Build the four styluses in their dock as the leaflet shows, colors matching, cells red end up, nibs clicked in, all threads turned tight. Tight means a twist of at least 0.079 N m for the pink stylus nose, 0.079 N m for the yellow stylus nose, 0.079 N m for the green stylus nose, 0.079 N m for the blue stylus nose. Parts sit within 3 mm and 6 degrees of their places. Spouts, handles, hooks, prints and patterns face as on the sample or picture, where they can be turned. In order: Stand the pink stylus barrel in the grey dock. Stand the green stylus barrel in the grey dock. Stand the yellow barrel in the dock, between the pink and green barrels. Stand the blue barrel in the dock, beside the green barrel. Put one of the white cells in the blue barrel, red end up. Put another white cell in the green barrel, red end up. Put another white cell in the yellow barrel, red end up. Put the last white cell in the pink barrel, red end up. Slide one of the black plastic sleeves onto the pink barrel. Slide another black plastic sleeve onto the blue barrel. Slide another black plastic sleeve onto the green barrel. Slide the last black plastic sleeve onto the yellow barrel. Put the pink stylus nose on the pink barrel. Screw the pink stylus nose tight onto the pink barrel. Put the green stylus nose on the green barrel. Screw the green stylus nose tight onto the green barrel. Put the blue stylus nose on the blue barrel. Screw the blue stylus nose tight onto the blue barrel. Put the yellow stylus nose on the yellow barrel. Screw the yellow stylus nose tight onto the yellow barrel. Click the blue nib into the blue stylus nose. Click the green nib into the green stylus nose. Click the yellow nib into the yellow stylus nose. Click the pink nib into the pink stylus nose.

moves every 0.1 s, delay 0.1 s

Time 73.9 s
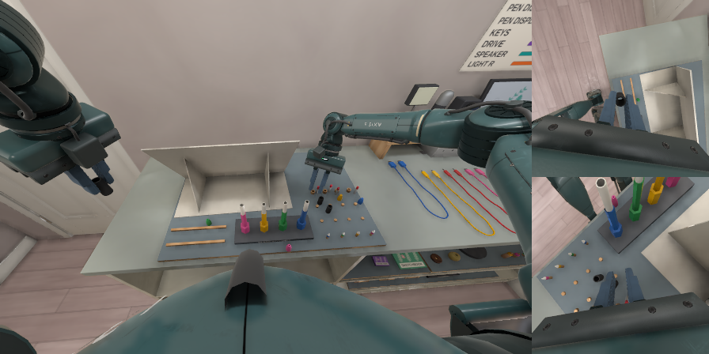C546 R542615347484592465410501543019e591537309 L425560301475596508534501594016e376510256 E496546

R512505522517500492500e505492497
R512507521517500492500e503492498
R510509518515500493500e501493499
R508511514512500494500e500498500
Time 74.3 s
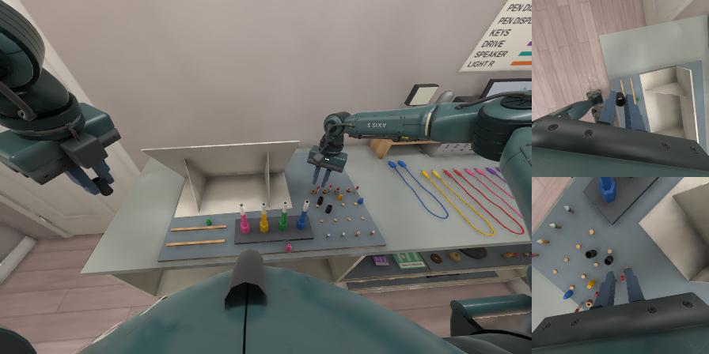C546 R547618356495599489410500543019e592533308 L425560301475596508534501594016e376510256 E496546

R506511510508500496500
R504512506505500497500
R502508503
hold
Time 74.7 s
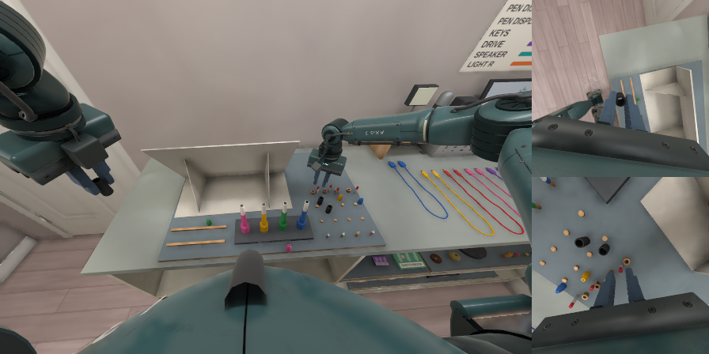C546 R549623360501600500410501543019e592534308 L425560301475596508534501594016e376510256 E496546

hold
hold
R500508500
R500514500
R500514500
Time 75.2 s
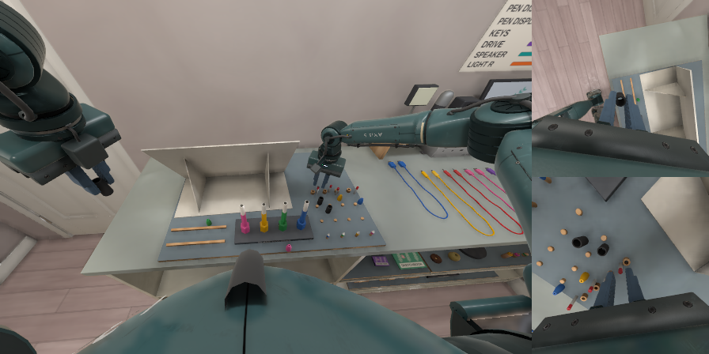C546 R550625360501600500410501543019e591535308 L425560301475596508534501594016e376510256 E496546

R500508501
R500504500
hold
hold
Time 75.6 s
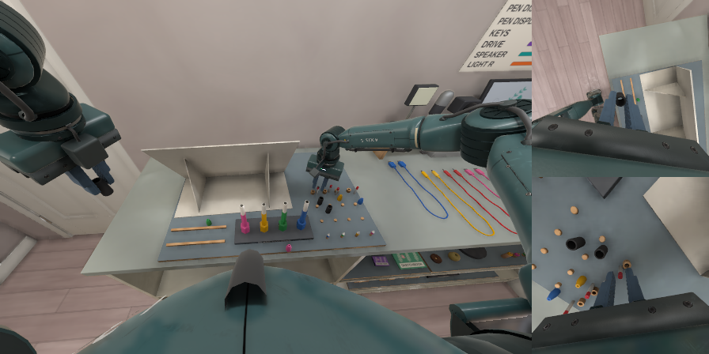C546 R549628360501600500410501543019e590537309 L425560301475596508534501594016e376510256 E496546

R500500500500500500487
hold
hold
hold
R500499500
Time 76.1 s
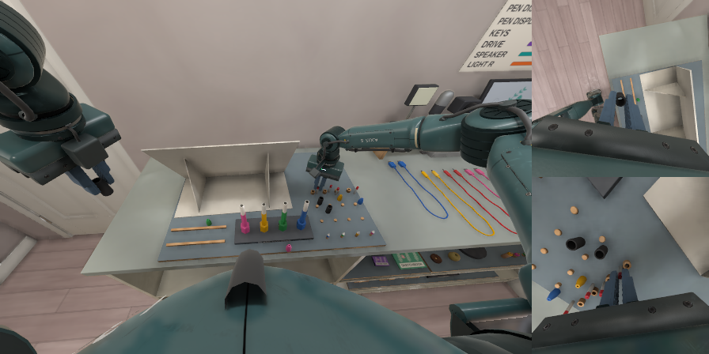C546 R550628360501600500410501543007e590537309 L425560301475596508534501594016e376510256 E496546

R500497500
R500494500500500500497
R500491500
R500487500
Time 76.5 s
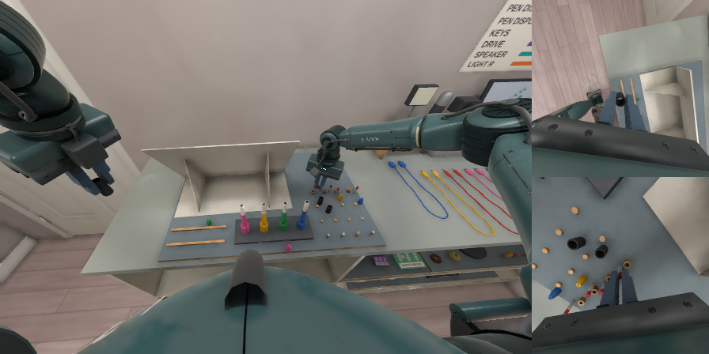C546 R550627360501600500410501543007e591536309 L425560301475596508534501594016e376510256 E496546

R499478498
R497469495
R493462488
R490459482
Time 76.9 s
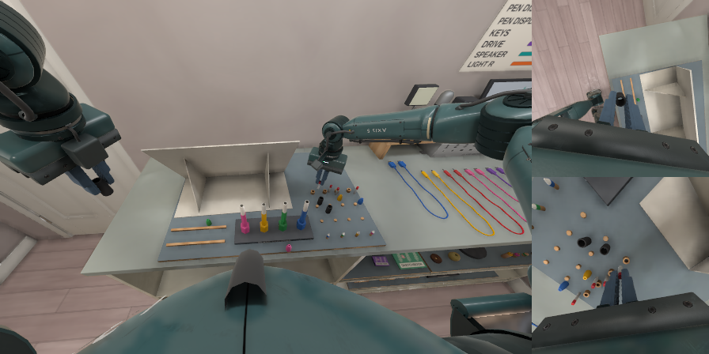C546 R549616358501600500410501543007e594529306 L425560301475596508534501594016e376510256 E496546

R486460475
R483464470e506474490
R481468467e504477491
R480471465e504481491
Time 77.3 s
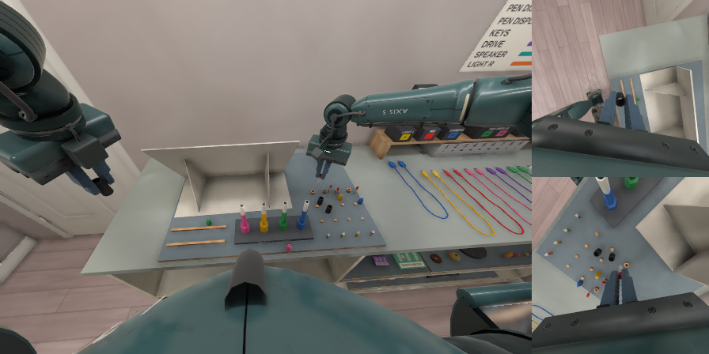C546 R543601349501600501410500543007e597521303 L425560301475596508534501594016e376510256 E496546

R479476463
R478480461
R480486465
R483492471
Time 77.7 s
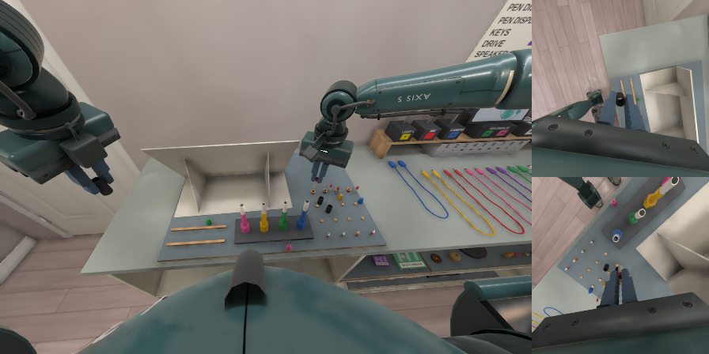C546 R534589333501600501410500543007e598513300 L425560301475596508534501594016e376510256 E496546

R488499480
R493504487
R497504494
hold
